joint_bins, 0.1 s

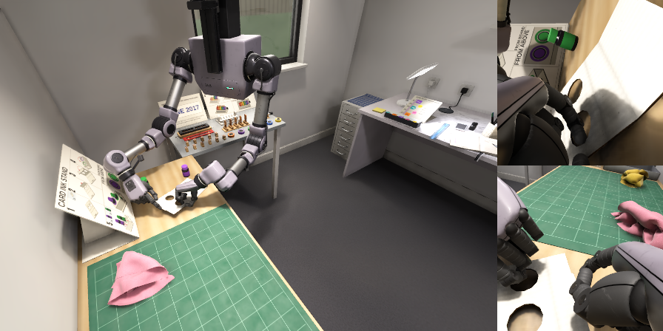R joints 34 4 55 -136 86 133, 552 -78 46, -36 22 -91, 62 79 -5, 0, tips 33 78 94, 26 110 121, 5 40 64, -11 38 58, -27 36 55. L joints 5 -4 86 -138 63 75, 512 32 14, 53 -7 -84, -8 99 -13, 3, tips 15 -32 109, 22 -56 110, 5 -45 63, -12 -42 56, -28 -40 52. Torso joints 523. Base. Camera 975 604 731, -71 -37 -60, -44 90 -3

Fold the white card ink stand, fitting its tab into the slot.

131 126 117 126 125 124 0 128 128 128 128 128 128 128 128 128 128 128 128 128 128 128 128 128 128 128 128 128 0 128 128 128 128 128 128 128 128 128 128 128 128 128 128 128 128 128 128 128
